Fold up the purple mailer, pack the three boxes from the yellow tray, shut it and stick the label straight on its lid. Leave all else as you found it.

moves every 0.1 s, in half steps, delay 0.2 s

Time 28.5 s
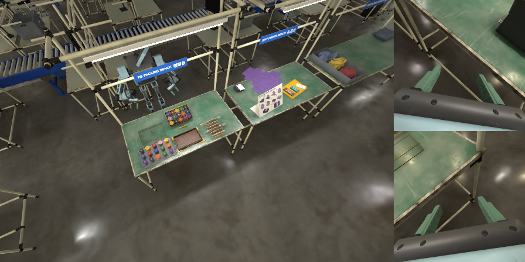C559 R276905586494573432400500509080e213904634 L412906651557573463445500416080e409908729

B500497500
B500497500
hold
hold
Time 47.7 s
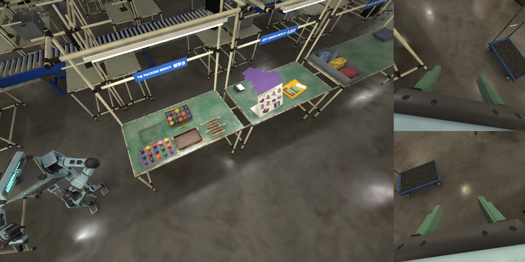C559 R119905205510573433401500485080e047904237 L236906301565573477466500406080e240851377

B563496539
B565496540
B567496541
B569496542
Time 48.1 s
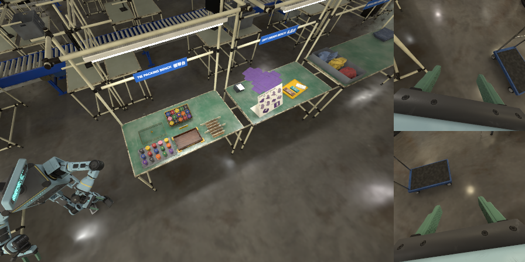C559 R156905186519573434404500473080e076904211 L259906295567573485479500402080e252851372

B570496543
B571496544
B573496545
B574496546
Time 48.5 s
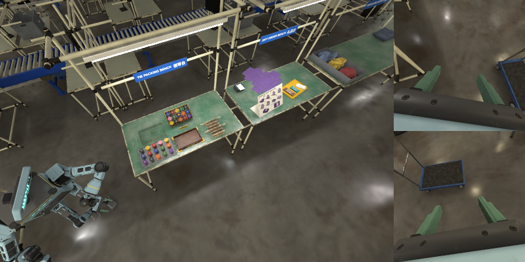C559 R194905170527573437408500461080e111904186 L283906292568573494491500400080e266851368

B575496546
B576496546
B577496547
B577496548
